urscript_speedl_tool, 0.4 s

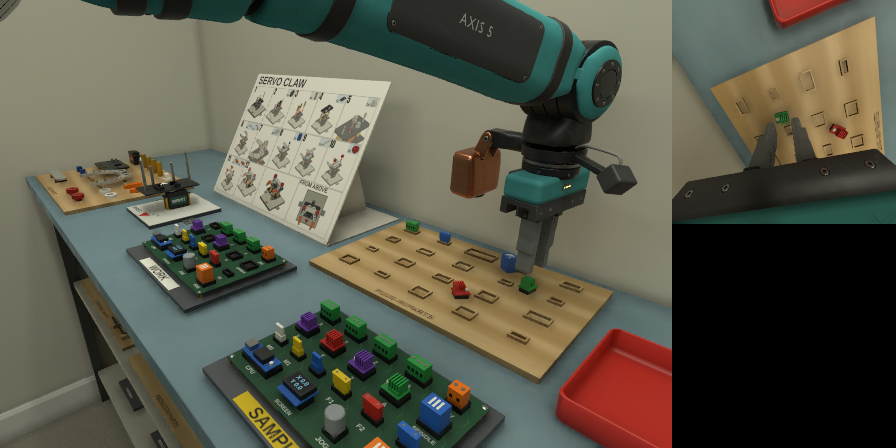R 257 255 498, -1 100 0, -82 0 -57, 22. Camera 313, 0 38 93, 100 0 0

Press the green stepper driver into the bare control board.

speedl(in_tool([-0.001, 0.000, 0.000, 0.00, 0.00, 0.01]), a=5)
rq_move(205)
